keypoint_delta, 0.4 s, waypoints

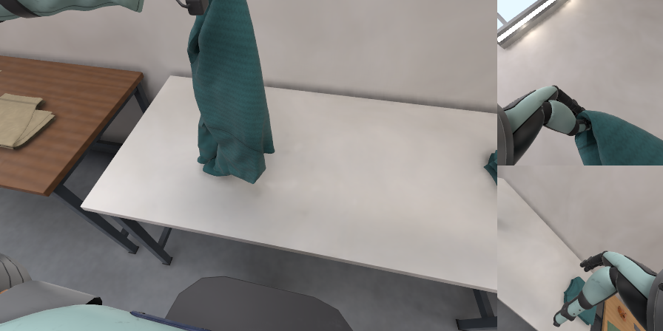R 522 100 121, 0 100 0, 21 0 98, 81, tips 13 -10 103, 18 89 104, 3 90 105. L -45 114 472, 33 66 68, -29 75 -59, 1, tips 12 -28 105, 18 -42 105, 3 -42 107. Base. Head 12 52. Camera 1486, -1 80 59, 100 1 0

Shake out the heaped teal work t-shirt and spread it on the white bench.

R501500499499500500499500500 L530415499503495504500502499t504466484i497521489m501513492 B500499500
